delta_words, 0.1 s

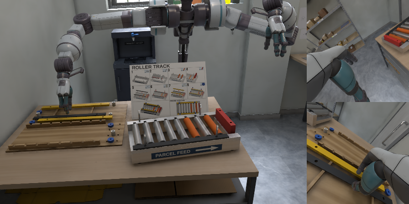R -495 595 1252, 1 100 -9, 3 -9 -100, 15, tips 21 33 153, 23 83 155, 9 54 93. L 601 332 1310, 0 100 0, -4 0 100, 119, tips 21 14 152, 30 -130 154, 6 -130 154. Base. Camera 1512, -2 42 91, 100 5 0

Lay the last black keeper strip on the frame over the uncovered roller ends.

R up 1 tipaway 0 open 1t500500501i500499500m500500500 L away 1t500500500i500500500
